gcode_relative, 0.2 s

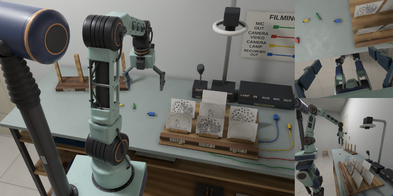R 437 -39 274, 2 0 -100, 0 -100 0, 136. Base. Camera -580 -283 1021, 77 18 -61, 18 -98 -5

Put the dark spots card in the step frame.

G91 G1 X27.6 Y27.2 Z-12.9 A-0.1 B-3.6 C1.0 S124.0
M100 (base) 0.4 -0.1 0.0
